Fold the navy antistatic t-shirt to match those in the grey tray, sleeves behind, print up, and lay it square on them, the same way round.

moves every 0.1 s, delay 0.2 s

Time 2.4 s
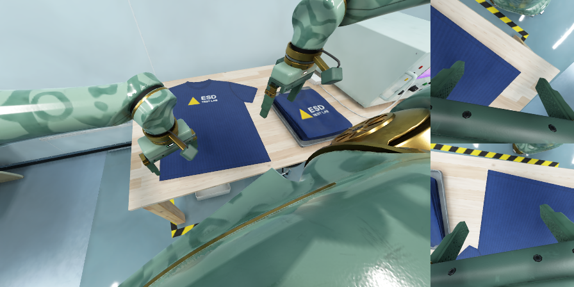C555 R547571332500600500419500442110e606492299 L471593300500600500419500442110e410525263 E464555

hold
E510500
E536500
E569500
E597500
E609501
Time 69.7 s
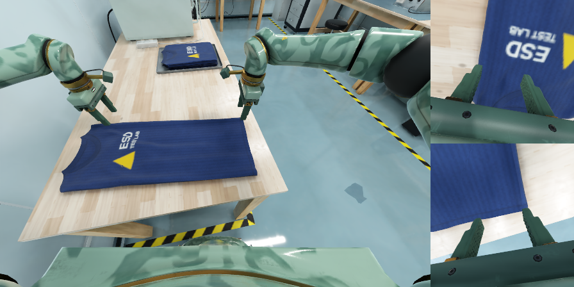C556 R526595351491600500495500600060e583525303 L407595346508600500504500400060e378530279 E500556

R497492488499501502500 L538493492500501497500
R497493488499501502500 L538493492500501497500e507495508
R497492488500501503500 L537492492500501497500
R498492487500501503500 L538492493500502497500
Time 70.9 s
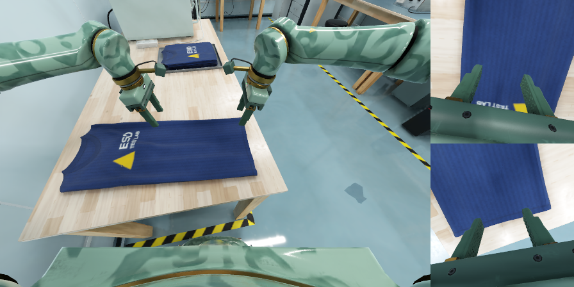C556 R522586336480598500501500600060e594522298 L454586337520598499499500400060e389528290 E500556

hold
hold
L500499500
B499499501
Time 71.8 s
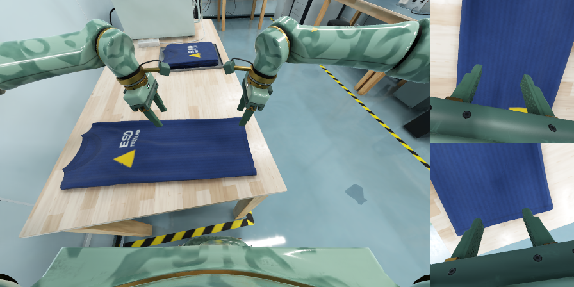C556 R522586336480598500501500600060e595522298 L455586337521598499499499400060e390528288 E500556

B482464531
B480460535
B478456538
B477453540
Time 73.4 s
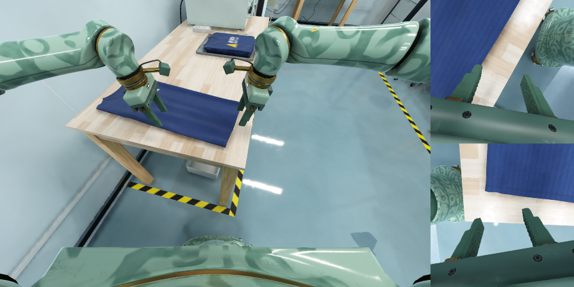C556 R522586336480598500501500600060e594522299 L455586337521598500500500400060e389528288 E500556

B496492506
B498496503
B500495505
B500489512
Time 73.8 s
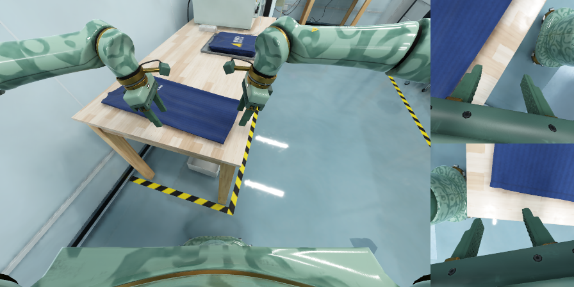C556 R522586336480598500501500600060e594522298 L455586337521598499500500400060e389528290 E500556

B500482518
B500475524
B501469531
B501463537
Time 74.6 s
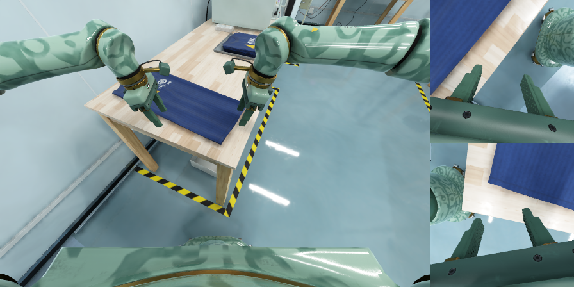C556 R522586336480598500501500600060e594522298 L455586337521598499499500400060e389528290 E500556

B503442558
B503438561
R500500500 B503436563
B503435564
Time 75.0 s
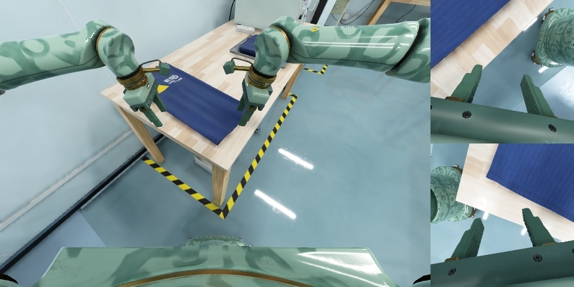C556 R522586336480598500501500600060e596522301 L455586337521598500499500400060e391528287 E500556

B504434565
B504434567
B504433567
B504434566
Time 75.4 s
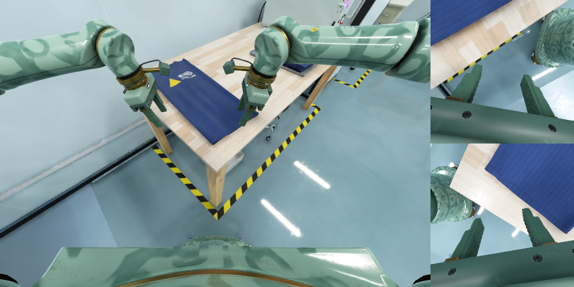C556 R522586336480598500501500600060e595522301 L455586337521598500499500400060e391528287 E500556

B504435565
B503438562
B503439561
B503442557
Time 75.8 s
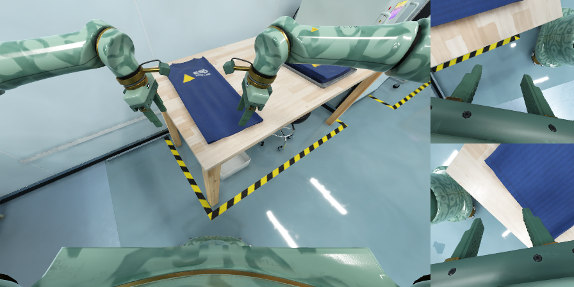C556 R522586336480598500501500600060e595522301 L455586337521598499499500400060e390528287 E500556

B502446553
B502450549
B502455545
B501460540
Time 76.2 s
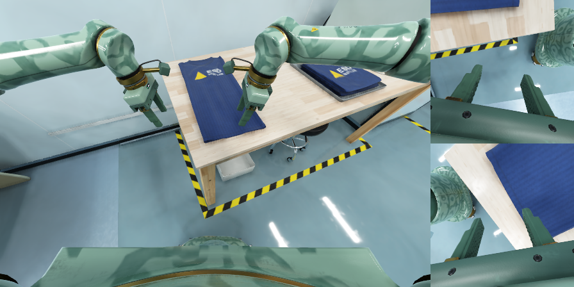C556 R522586336480598500501500600060e595522300 L455586337521598499499500400060e390528288 E500556

B501465535
B501471529
B500477523
B500483517
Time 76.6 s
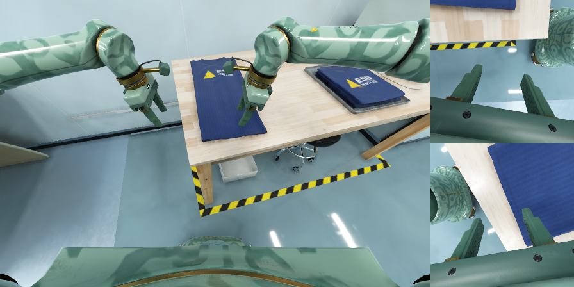C556 R522586336480598500501500600060e594522299 L455586337521598499500500400060e389528289 E500556

B500489511
B500495505
B501498501
B503497501
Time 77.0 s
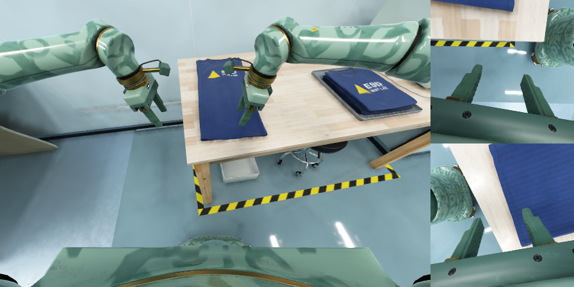C556 R522586336480598500501500600060e594522298 L455586337521598499500500400060e389528290 E500556

B505493503
B507490504
B509487505
B511484506
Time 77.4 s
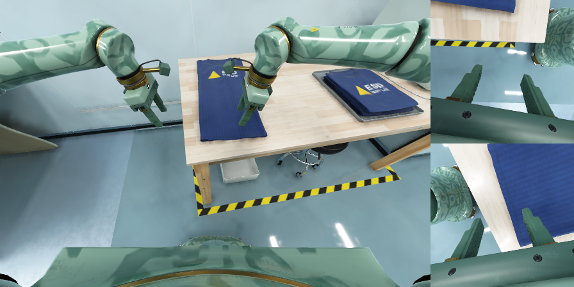C556 R522586336480598500501500600060e595522299 L455586337521598499499500400060e390528290 E500556

B513482508
B514480509
B515477509
B517475510
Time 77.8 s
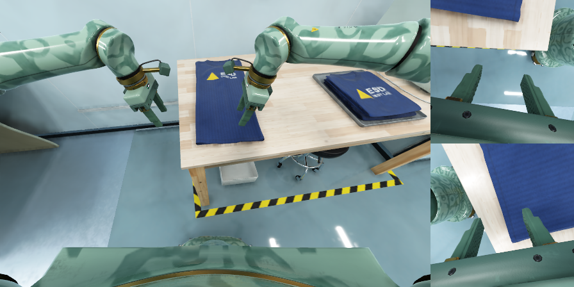C556 R522586336480598500501500600060e595522299 L455586337521598499499500400060e390528290 E500556

B519474511
B520472512
B521470513
B522470513
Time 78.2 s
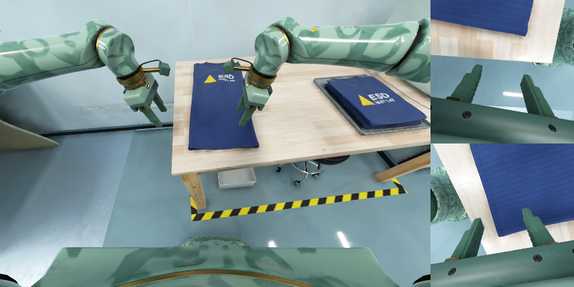C556 R522586336480598500501500600060e595522300 L455586337521598499499500400060e390528290 E500556

B523468513
B523467513
B523467513
B523468513
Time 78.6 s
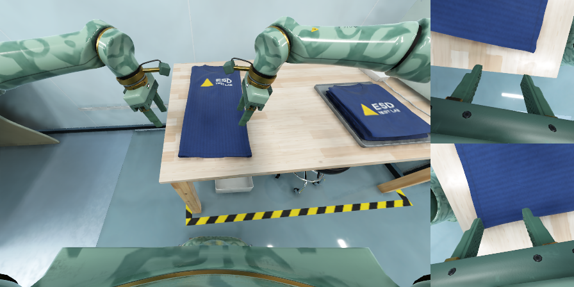C556 R522586336480598500501500600060e596522300 L455586337521598499499500400060e391528290 E500556

B523468514
B523468514
B522469513
B521470512
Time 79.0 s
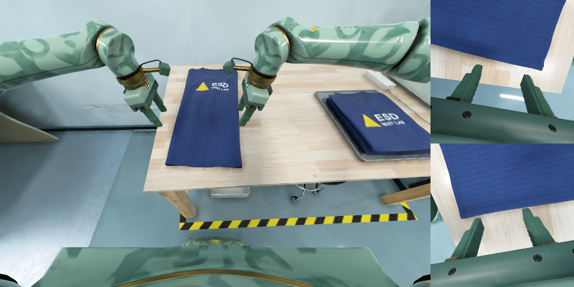C556 R522586336480598500501500600060e595522300 L455586337521598499499500400060e390528290 E500556

B520471512
B519473511
B518475510
B517477510
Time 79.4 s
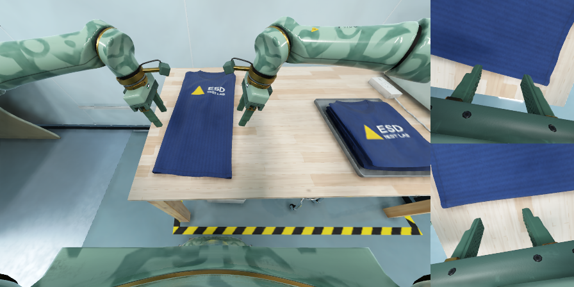C556 R522586336480598500501500600060e595522300 L455586337521598499499500400060e390528290 E500556

B515479509
B513481508
B511484507
B509487505
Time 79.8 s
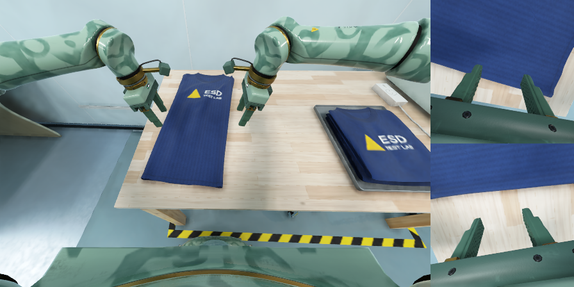C556 R522586336480598500501500600060e595522299 L455586337521598499499499400060e390528290 E500556

B507489504
B505492503
B504495502
hold
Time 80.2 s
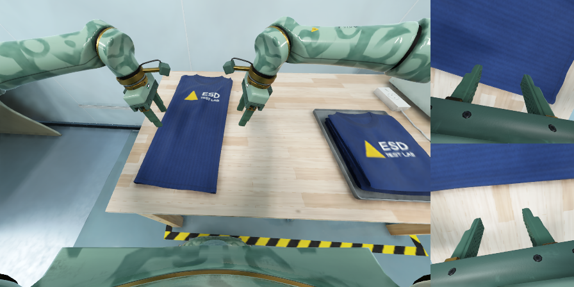C556 R522586336480598500501500600060e594522298 L455586337521598499499499400060e389528290 E500556

hold
hold
hold
hold
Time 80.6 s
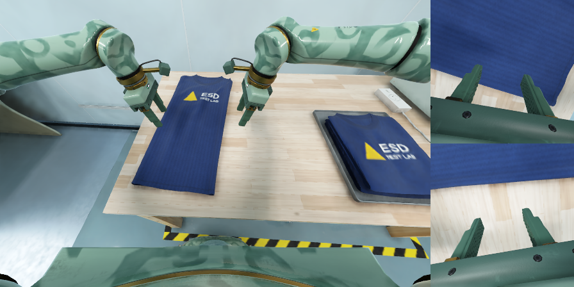C556 R522586336480598500501500600060e594522298 L455586337521598499499499400060e389528290 E500556

hold
hold
R493505507500501499500 L498505510500501501500
R487511516500502499500 L497510520500502502500
R485514520500503498500 L496513524500503502500
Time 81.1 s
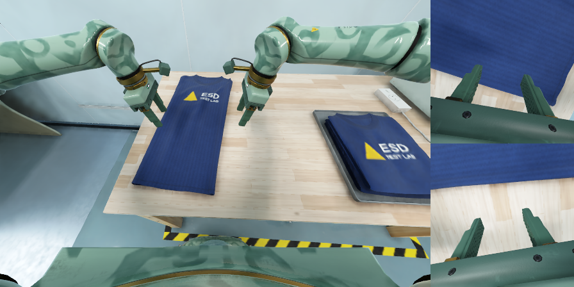C556 R521586337480598500501500600060e592522299 L455586338521598499499500400060e390528291 E500556

R485513519500503498500 L496512524501503501500
R485512518500503498500 L496511524501503502500
R485512518500503498500 L496512524501502502500
R485513519 L496513524501502502500
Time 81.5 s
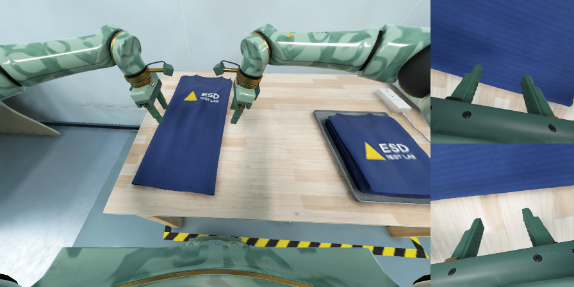C556 R515592345483599500505501600060e581526304 L453592348518598499495499400060e397530295 E500556

R484513519501502499500 L496512524501503502500
R484513519501503498500 L497511524501503502500
R485512519501503498500 L496512524501502502500
R485513519500503498500 L496512524501502502500
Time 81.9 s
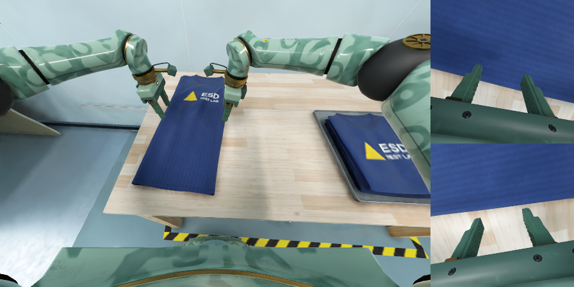C556 R508598354485599501509501600060e568530306 L451597359515599498491500400060e406533300 E500556

R486513517500503499500 L497512522501503502500
R491514511 L498513515
R498515505 L500514506
R501515502 L500515502
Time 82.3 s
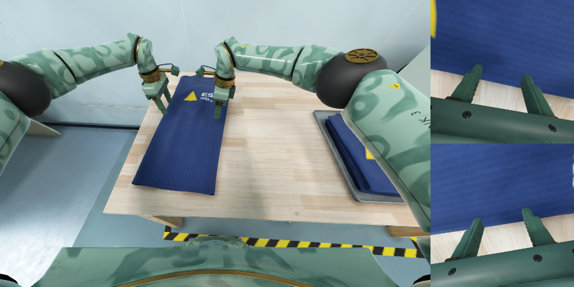C556 R502604361488599500513501599060e554536307 L450603369512599498487499401060e416537304 E500556

R500515502 L500515501
R500515502 L501515502
R500514501 L501514501
R501508500 L500508500
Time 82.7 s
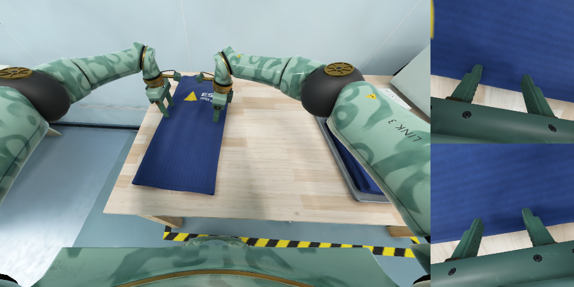C556 R502611363488599501513501599060e552541306 L450610370512599498487500401060e419541305 E500556

R500502500
L500499500
hold
hold
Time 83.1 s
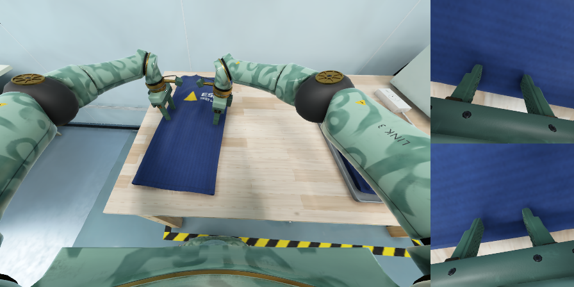C556 R502614363488599501513500599060e551542306 L450613371512599498487500401060e419542305 E500556

R501502499 L501502499
R502505499501500499500 L501504499
R502506500 L500505500
R502505500 L500505500
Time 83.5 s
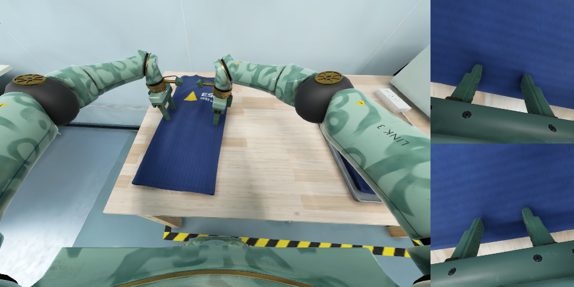C556 R502615363488599502513500599060e551543306 L450614371512599499487500401060e420543305 E500556

R501503499
hold
hold
L500500499
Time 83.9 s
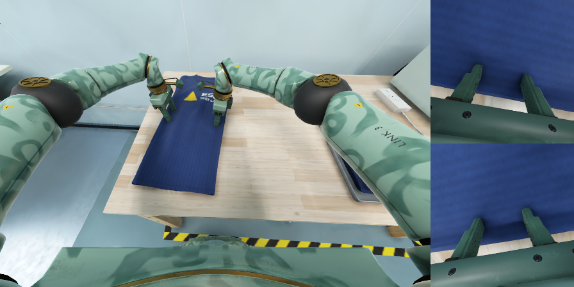C556 R503617363489599502513500599060e551543306 L450616371512599499487500401060e420544305 E500556

R500501499 L500501499
R500502499 L500502499
R500503500 L500503500
R499503500 L501503500
R499503499 L501503499
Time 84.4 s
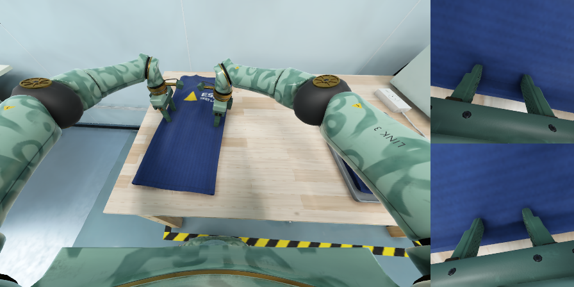C556 R503618363489599502513500599060e551544306 L450617371512599499487500401060e421545305 E500556

R500503499 L501503499
hold
hold
R500503500 L500503500
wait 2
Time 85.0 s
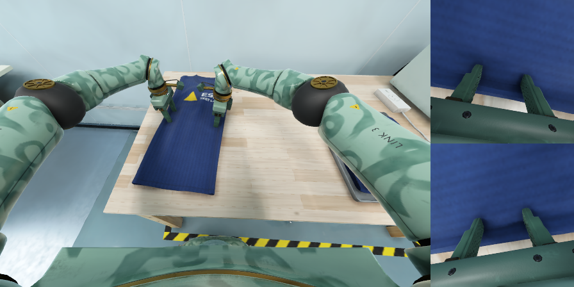C555 R503618364489599502513499599060e550544306 L450617371512599499487500401060e421545305 E500556

R500503500500500500497 L501503499500500500497
hold
R500503499499500500497
L500503500500500500497
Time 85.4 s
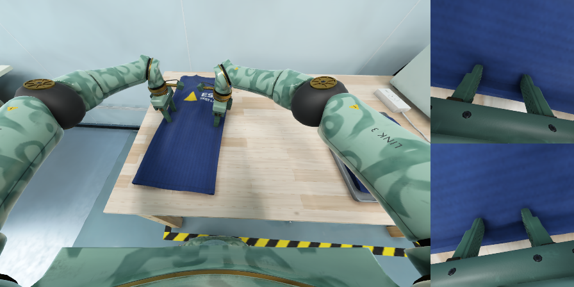C555 R503618364489599502513499599058e550544306 L450617371512599499487500401057e421545305 E500556

R500504500500500500497
L500503500499500500497
R500503500500500500497
L500504500500500500497
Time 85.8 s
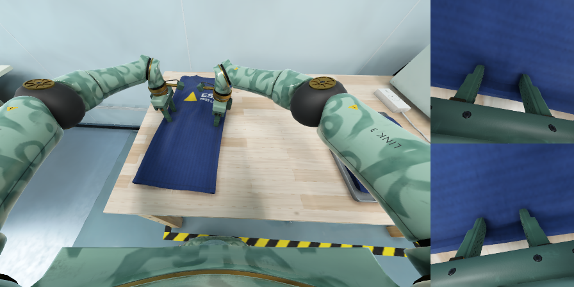C555 R502618364489599502513499599052e550545306 L450617371512599498487500401052e422545306 E500556

R500504499500500500497
L500503499500500500497
R500503500499500500497
L500503500500500500497
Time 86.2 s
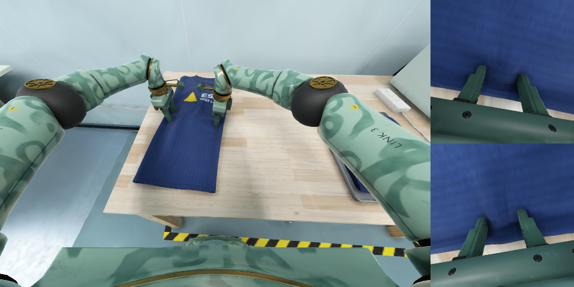C555 R502618363489599502513499599047e550544306 L450617371512599499487500401047e421545305 E500556

R500503500500500500497
L500503500500500500497
R501504500500500500497
L500504500499500500497
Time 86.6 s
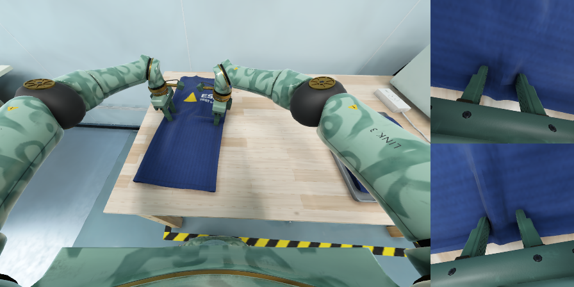C555 R502618364489599502513499599042e550544306 L450617371512599499487500401041e421545305 E500556

R500503499499501500497
L500503499500500500497
R500504500500500500497
L500504500500500500497
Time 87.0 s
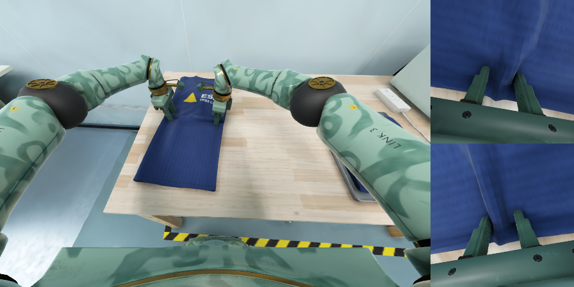C555 R502618363489599502513500599037e549545306 L450617371512599499487500401036e421545305 E500556

R501503499500500501497 L500504500
L500503499500500500497
R500504500499500500497
L499504500499500500497
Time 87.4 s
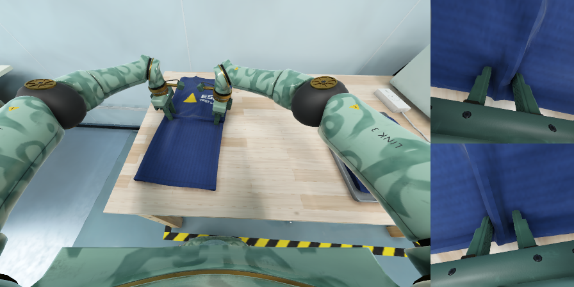C555 R502618363488599502513499599031e551544306 L450617371511599499487500401031e421545305 E500556

R500503500500500500497
L500503500500500500497
R501504500500500500497
L500504499500500500497
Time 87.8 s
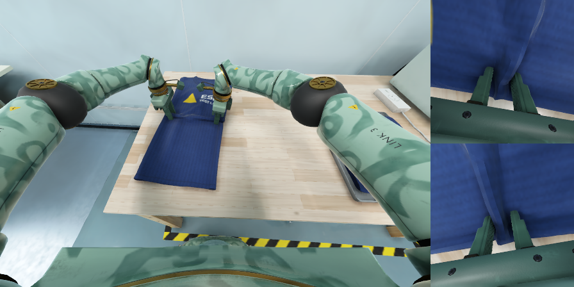C555 R502618364488599502513499599026e550545306 L450617371512599499487500401026e421545305 E500556

R501504499500500500497
L500503500500500500497
R500504500499500500497
R500503500 L499504500499500500497
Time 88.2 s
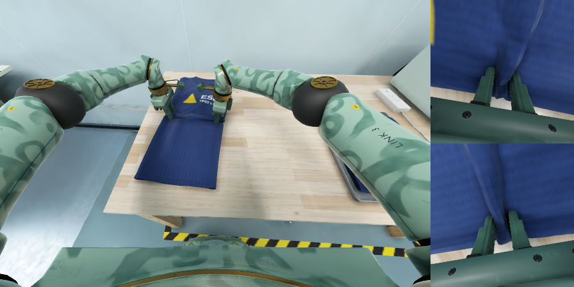C555 R502618363488599503513499599022e551544306 L450617371511599499487501401021e421545305 E500556

R500503500500500500497
R501504500 L500504499500500500497
R501504500500500500497
L500503500500500500497
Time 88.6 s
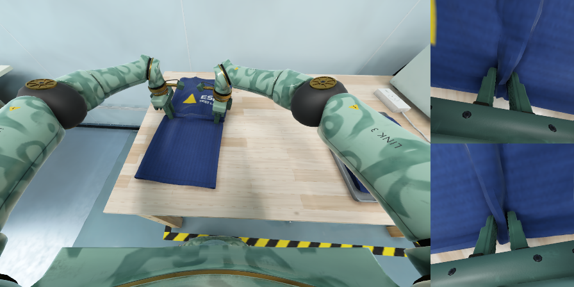C555 R502618364488599502513499599018e550545306 L450617371512599499487500401017e421545305 E500556

R500503500499500500497
L500504500499500500497
R500504499500500500497
L500504499500500500497
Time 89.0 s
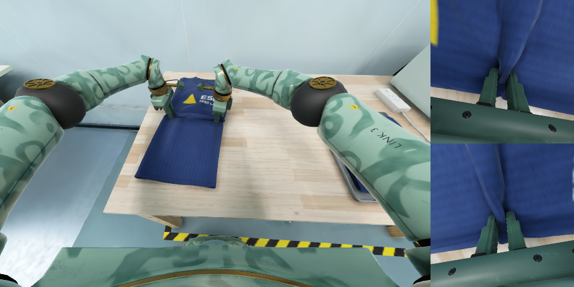C555 R502618364488599502513500599015e550545306 L450617371512599499487500401013e422545305 E500556

hold
R501504500499500500497 L499503499500500500497
hold
L500504500
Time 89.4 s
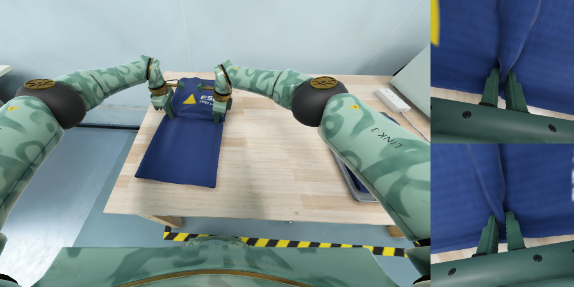C555 R502618364488599502513500599011e550545306 L450617371512599499487501401009e421545305 E500556

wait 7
R501503500
hold
hold
hold
R501504500500501499497 L499503500499500500497
R501504500500501499504
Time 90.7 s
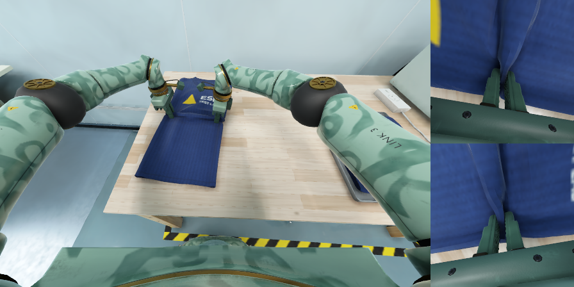C555 R502618364488599502512500599011e550545306 L450617371512599499487500401009e421545305 E500556

R501503500500500500504
R501502500
R502497500500500500504 L499497500500501500500
R502491500 L498490500
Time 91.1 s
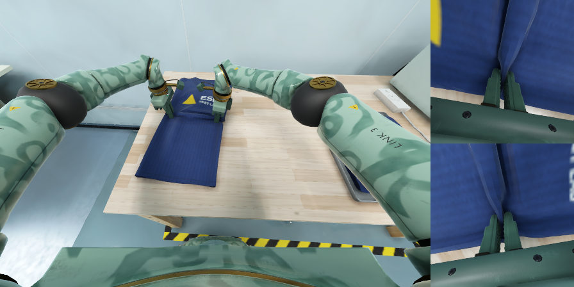C555 R502618363488599502513499599008e550544306 L450617371512599498488500401007e422545305 E500556

R502483499 L499483499
R500477497 L500477498
R500475498 L500475498
R500476498 L499476498
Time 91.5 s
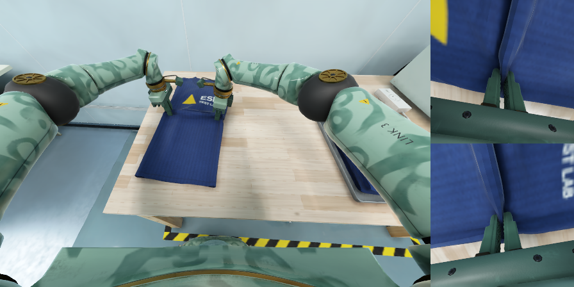C556 R503611363488599502513499599007e553540306 L450610371512599498487500401007e419541305 E500556

R500476498 L499476498
R500476498 L500476498
R500476498 L500476498
R500476498 L500477498
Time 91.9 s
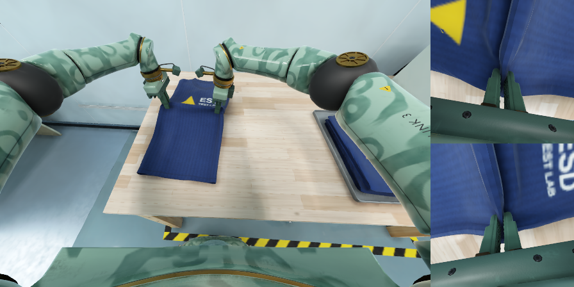C556 R503601362489599502513499599007e556533307 L450600370512599499487500401007e416534305 E500556

R500475498 L499476499
R500476497 L500476498
R500475496 L500474496
R499473495 L500472495
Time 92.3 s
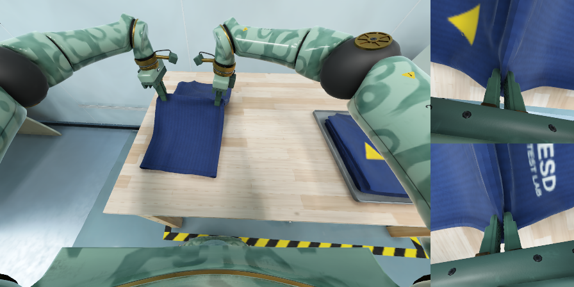C556 R503590362488599502513499599007e557527307 L450590370512599498487500401007e415529304 E500556

R499472494 L499472494
R500472494 L499473494
R500472494 L499472495
R499472494499500500500 L500472495
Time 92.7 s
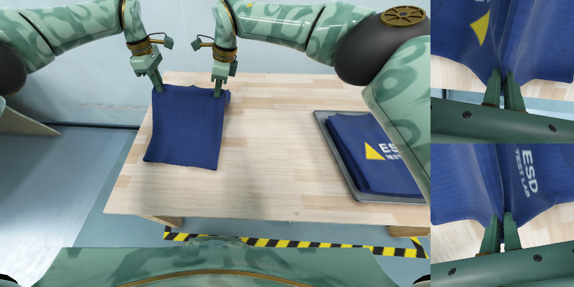C556 R502578360488599502513499599007e558520306 L449578368512599499487500401007e413522302 E500556

R499472494 L500472494
R499473495 L499473494
R500472495 L499472495
R499472494 L499472495
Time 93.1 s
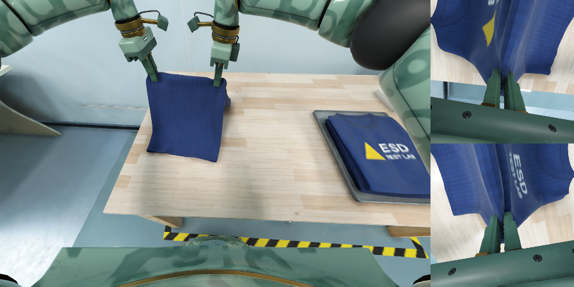C556 R502566358488599502514500599007e558513304 L449565366512599498487500401007e412515301 E500556

R499472494 L500472494
R499472494 L500472494
R500473494 L499472495
R500475494 L499474495
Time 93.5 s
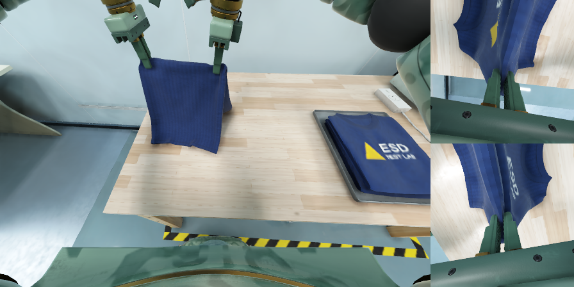C556 R502554356488599502514500599007e557506302 L449553364512599498487500401007e413508299 E500556

R500484496 L500484497
L500495498
hold
hold
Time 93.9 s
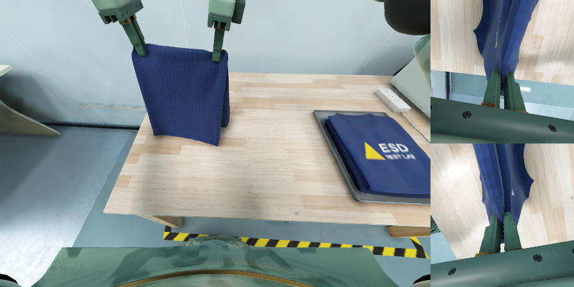C556 R502547354488599502514500599007e556502300 L449546362512599498487500401007e414505298 E500556

R500499499
hold
hold
hold
